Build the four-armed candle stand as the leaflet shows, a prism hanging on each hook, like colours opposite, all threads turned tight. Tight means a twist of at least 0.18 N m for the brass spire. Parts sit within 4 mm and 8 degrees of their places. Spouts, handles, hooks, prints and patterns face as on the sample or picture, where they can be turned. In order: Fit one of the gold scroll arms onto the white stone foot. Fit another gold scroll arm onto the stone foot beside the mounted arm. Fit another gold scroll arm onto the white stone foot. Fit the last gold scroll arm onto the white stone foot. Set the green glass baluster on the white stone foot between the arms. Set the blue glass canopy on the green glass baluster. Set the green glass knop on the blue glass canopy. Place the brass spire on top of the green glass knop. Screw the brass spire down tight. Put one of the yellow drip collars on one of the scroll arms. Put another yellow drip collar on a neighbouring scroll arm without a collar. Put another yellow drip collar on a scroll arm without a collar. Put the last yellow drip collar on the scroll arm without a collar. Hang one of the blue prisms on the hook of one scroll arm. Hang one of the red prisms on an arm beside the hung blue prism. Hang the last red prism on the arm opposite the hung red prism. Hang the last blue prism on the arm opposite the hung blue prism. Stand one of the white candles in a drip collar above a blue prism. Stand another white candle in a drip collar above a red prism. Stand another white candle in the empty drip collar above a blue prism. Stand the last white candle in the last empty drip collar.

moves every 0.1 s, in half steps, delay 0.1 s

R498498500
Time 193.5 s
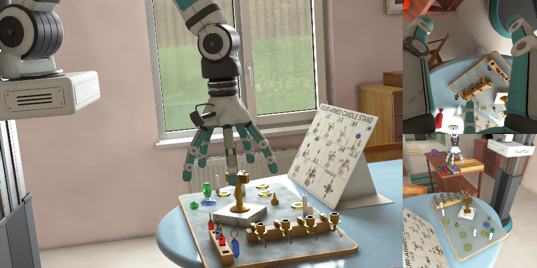C510 R512564502500600500497500600158t500410647i585472647m553573647r447573647l415472647e459416522

B500504500
B499513500
B497525500
B496537500
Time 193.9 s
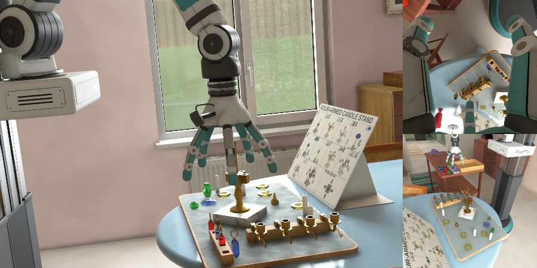C510 R512564505500600500497500600158t500410647i585472647m553573647r447573647l415472647e459416524

B495547500
B495553500
B495555500
B495555500
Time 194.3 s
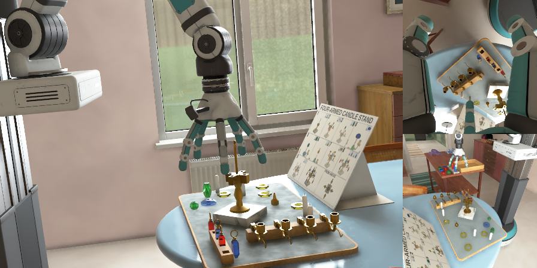C510 R509564527500600500497500600158t500410647i585472647m553573647r447573647l415472647e456416544

B495551500
B496544500
B496535500
B497524500
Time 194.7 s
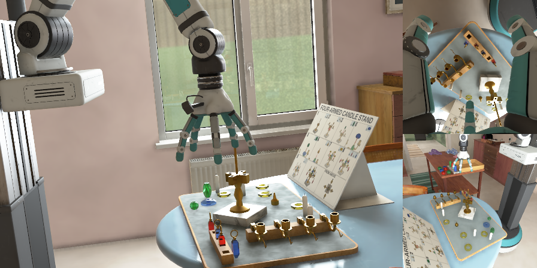C510 R506564550500600500497500600158t500410647i585472647m553573647r447573647l415472647e453416569

B499512500
hold
hold
hold
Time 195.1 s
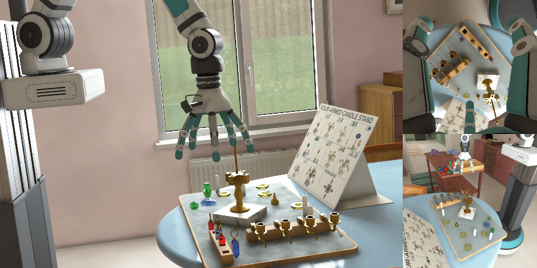C510 R506564552500600500497500600158t500410647i585472647m553573647r447573647l415472647e453416572

hold
hold
hold
hold
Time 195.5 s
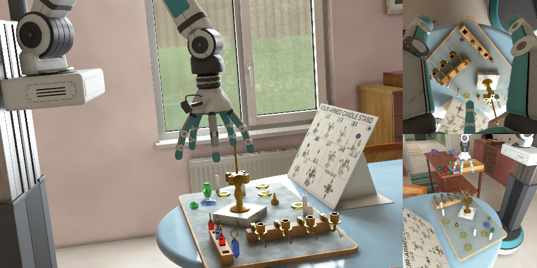C510 R506564553500600500497500600158t500410647i585472647m553573647r447573647l415472647e453416572

hold
R498500498
R498508500e500508500
R498518500e500522500
R498530500e498534500
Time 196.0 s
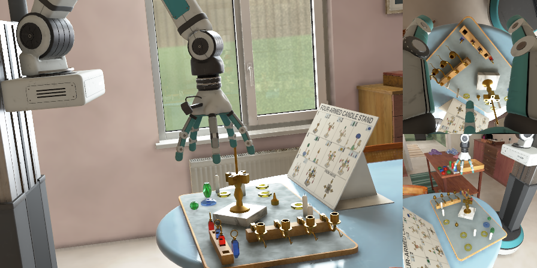C510 R506566553500600500497500600158t500410647i585472647m553573647r447573647l415472647e453418572

R498542498e502542500
R498552498e508548497
R498550500e508546497
R498538500e500540500
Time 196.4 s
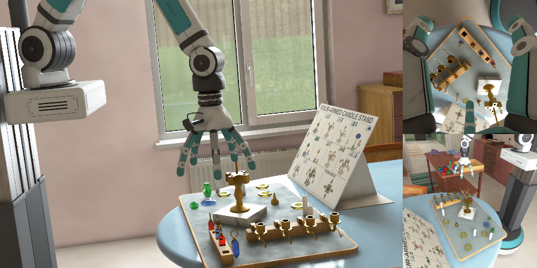C510 R506577553500600500497500600158t500410647i585472647m553573647r447573647l415472647e454428572

R498534500e498538500
R498538500e500540500
R498540500e502542500
R498538498e500540500
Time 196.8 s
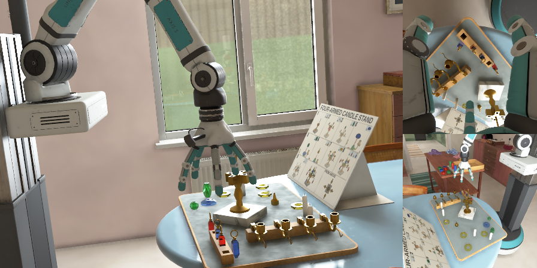C510 R506584553500600500497500600158t500410647i585472647m553573647r447573647l415472647e454435572

R498538498e500540500
R498536500e500540500
R498538500e500540500
R498536500e500540500
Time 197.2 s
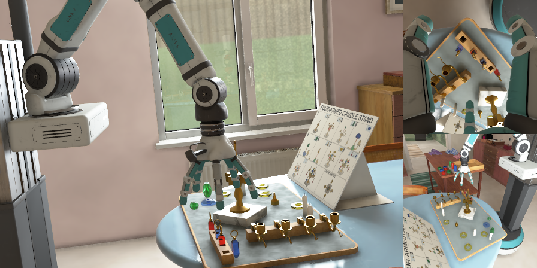C510 R506593553500600500497500600158t500410647i585472647m553573647r447573647l415472647e454444572

R498538500e500540500
R498536500e498540500
R498528498e492536503
R498516498e492522503
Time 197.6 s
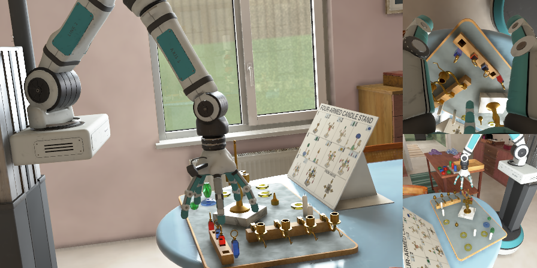C510 R506602553500600500497500600158t500410647i585472647m553573647r447573647l415472647e453454572

R498504500
hold
hold
hold
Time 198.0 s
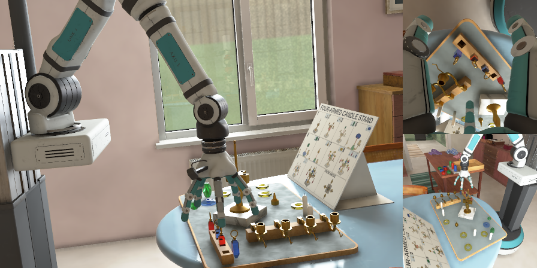C510 R506603553500600500497500600158t500410647i585472647m553573647r447573647l415472647e453455573

hold
R508502501500518500500t500503500i497501500m498498500r502498500l503501500
R521504503500538500500t500506500i494502500m496495500r504495500l506502500
R529506505502550500500t500509500i492503500m495493500r505493500l508503500
R531506505502556500500t500510500i491503500m494492500r505492500l509503500
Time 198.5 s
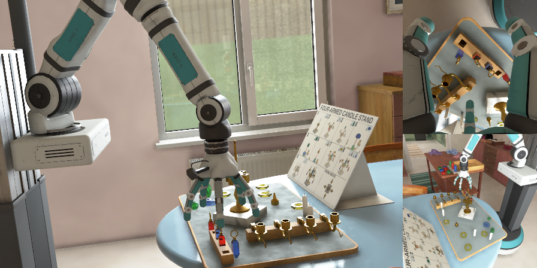C510 R508603553500600500511500599157t500414647i582473647m551570647r449570647l418473647e454456573

R533504505502560500500t500509500i490503500m494492500r506492500l509503500
R534504507502562502500t500507500i490503500m494492500r506491500l510503500
R534504507502564502500t500505500i490503500m494491500r506491500l510503500
R534506509500564500500t500505500i490503500m494491500r506491500l510503500
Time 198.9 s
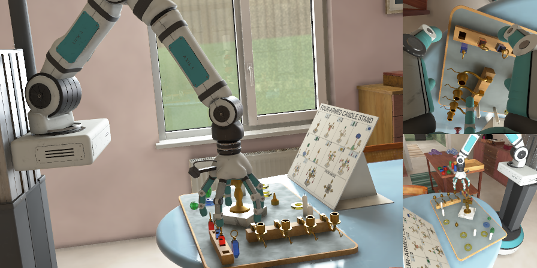C510 R515605554499600502554499584132t500426647i570477647m543560647r457560647l430477647e458460573

R534504509500562500500t500506500i490503500m494491500r507491500l510503500
R534502507502562502500t500507500i490504500m494491500r507491500l510503500
R533502505502562502500t500508500i489504500m493491500r507491500l511504500
R531506505502560502500t500509500i489504500m493491500r507491500l511504500
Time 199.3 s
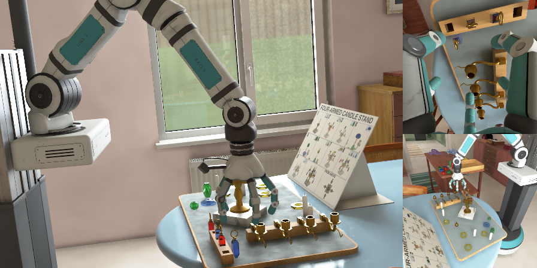C510 R524606556499600503590500544106t500434647i556482647m535548647r466547647l443481647e464465573

R530510499502554500500t500509500i489503500m493491500r507491500l511504500
R525514494500542500500t500508500i489503500m493491500r507491500l511503500
R513510496500524500500t500509500i489503500m493490500r507491500l511503500
Rt500510500i489504500m493490500r507490500l511504500
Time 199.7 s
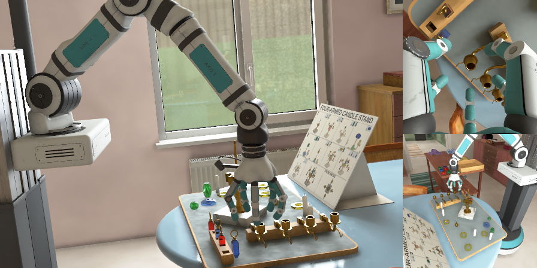C510 R530608556499600504599500512084t500444647i545485647m528538647r473538647l455485647e467468573

Rt500510500i489504500m493490500r507490500l511504500
R498496498500500500500t500510499i489504499m493491499r507490499l511504499
Rt500511499m496495499r504495499l511504499
Rt500511500i494502500m497495500r503495500l506502500
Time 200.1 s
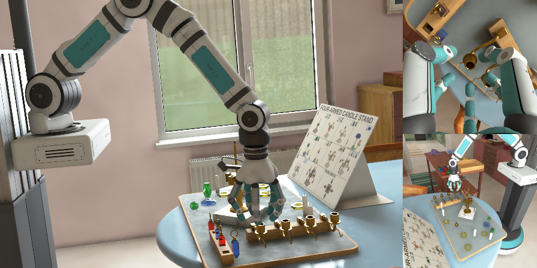C510 R531608556499600504600500508054t500458647i530490647m518526647r482525647l470490647e467469572

R498500500t500511500i495501500m497496500r503496500l504501500
Rt500511500r502497500
Rt500507497i489504495m493490495r507490495l512504495
R496498501t500501500i499501500m499499500r500499500l501500500
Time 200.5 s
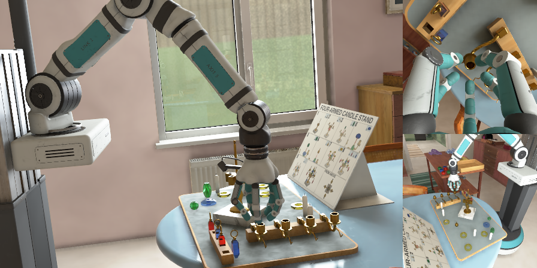C510 R531609556499600504600500508037t500472646i525492646m515521646r485521647l475492646e467469572

Rt500501501m501501501
Rt500505498i494502497m496495497r504495497l506502497
Rt500515493i480506489m488483489r512483489l520506489
Rt500499501i502499501m501502501r499502501l498499501
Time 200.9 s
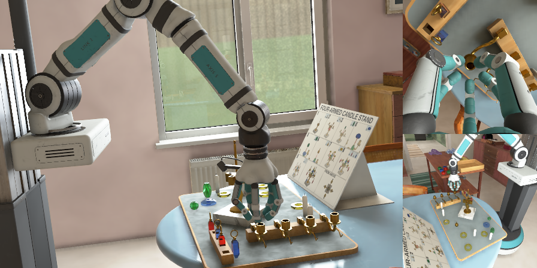C510 R530609556499600504600500508026t500477645i518494644m511516644r489516644l482494644e467469572

R498508500t500495504i510497505m506508505r494509505l490497505
R498526500t500493504
R498536500
R498534500
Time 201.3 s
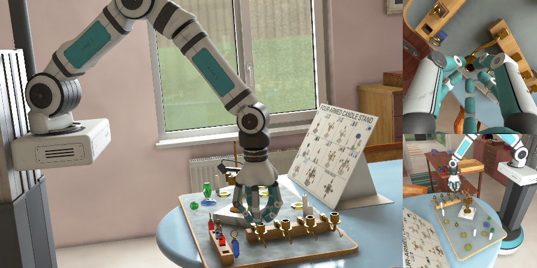C510 R530613556499600504600501508033t500475647i523493646m514519646r486520646l477493646e469472572

R500522500m501501500
R498508500
hold
R498498500
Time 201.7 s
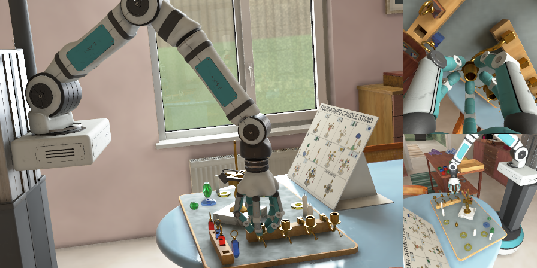C510 R530617556499600504600500508035t500475647i524492647m515520647r485521647l476492647e471474571

hold
Rt500503500i496501500m498497500r502497500l504501500
Rt500505500i495501500m497496500r503496500l505502500
Rt500505500i495501500m497496500r503495500l505502500
Rt500505500i495502500m497496500r503495500l505502500
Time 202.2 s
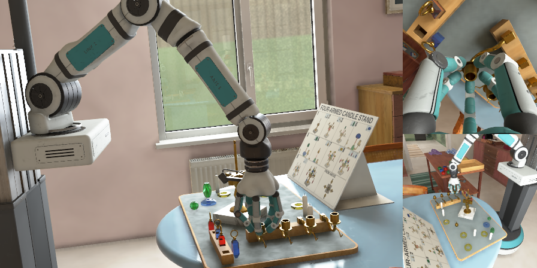C510 R531617556499600504600500508030t500477647i522493647m514519647r486519647l479493647e471474571

Rt500505500i495502500m497496500r503495500l505502500
Rt500505500i495502500m497496500r504495500l506502500
Rt500505500i494502500m497495500r501499500l506502500
Rt500503498i495502497m497496497r504495497l505501497
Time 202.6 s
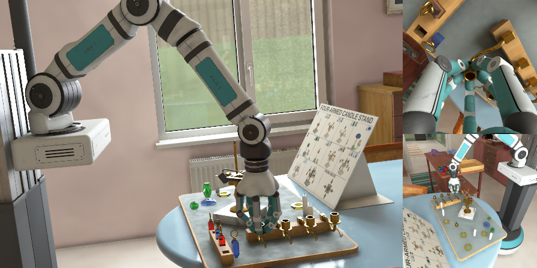C510 R531617556499600504600500508020t500483647i517495648m511515647r489514648l483495648e471474571

Rt500506496i489503493m493491493r507490493l511503493
Rt500510493i484505489m490487489r511485489l516505489
R498488500m491487491r510486490
R498470500i485505491m491488492r510487491
